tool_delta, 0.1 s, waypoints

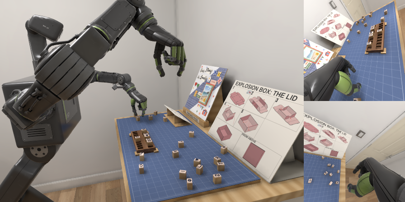R 51 80 623, -1 100 0, 96 1 -27, 21, tips 15 22 124, 16 72 125, 6 44 74, -10 40 66, -22 39 60. L -98 376 1148, 0 100 0, -82 0 58, 22, tips 15 -21 124, 15 -73 125, 7 -44 74, -10 -41 66, -21 -39 60. Base. Camera 456, -2 26 97, 100 7 0

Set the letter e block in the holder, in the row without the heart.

R501500500500500500499t500500500i500500500m500500500r500500500l500500500 L454549512500501540501t500501500i500499500m500500499r500500499l501500499 B500500500
